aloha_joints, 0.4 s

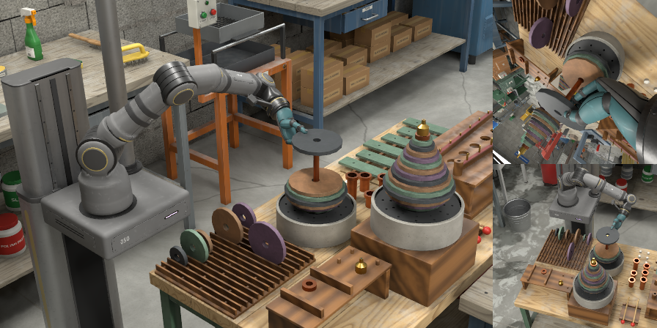R joints -38 45 48 85 -96 92 -62, 407 385 250, 96 -20 21, 20 -5 -98, 6, tips 12 28 104, 17 47 105, 3 47 104. Torso joints 578. Base. Camera 1501 -949 1089, -62 63 -47, 73 68 -4
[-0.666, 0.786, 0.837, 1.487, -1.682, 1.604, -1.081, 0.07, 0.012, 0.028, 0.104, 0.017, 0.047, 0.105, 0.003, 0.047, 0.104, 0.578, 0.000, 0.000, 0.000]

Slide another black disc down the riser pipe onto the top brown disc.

[-0.659, 0.819, 0.833, 1.502, -1.668, 1.573, -1.045, 0.00, 0.016, 0.052, 0.094, 0.017, 0.033, 0.099, 0.004, 0.041, 0.102, 0.579, 0.000, 0.000, 0.000]
